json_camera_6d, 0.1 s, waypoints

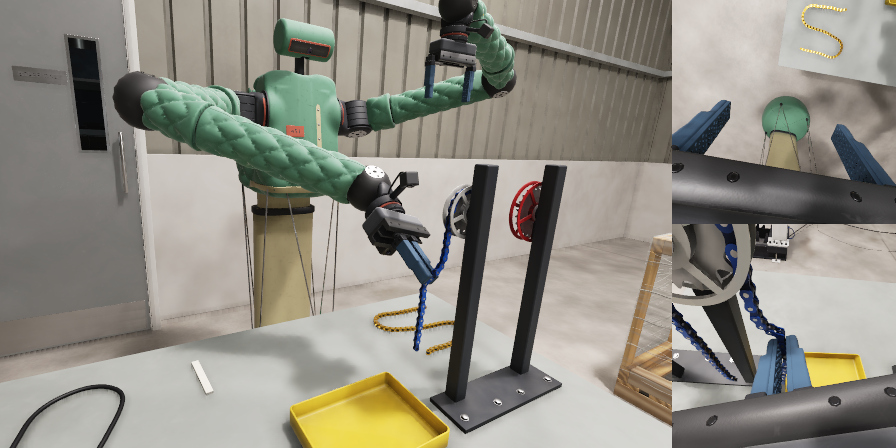R 141 79 549, 38 70 -60, -75 -15 -64, 7. L 282 -325 889, -4 97 23, -91 6 -42, 110. Camera 1275, 4 -97 -23
{"right": {"position": [0.141, 0.079, 0.549], "rotation": [0.539, -0.697, -0.473, -0.753, -0.147, -0.642], "gripper": 0.007}, "left": {"position": [0.282, -0.325, 0.889], "rotation": [0.419, 0.228, -0.879, -0.907, 0.062, -0.416], "gripper": 0.110}}

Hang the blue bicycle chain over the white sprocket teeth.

{"right": {"position": [0.140, 0.079, 0.550], "rotation": [0.539, -0.697, -0.473, -0.752, -0.147, -0.642], "gripper": 0.032}, "left": {"position": [0.282, -0.325, 0.888], "rotation": [0.419, 0.227, -0.879, -0.907, 0.063, -0.416], "gripper": 0.110}}
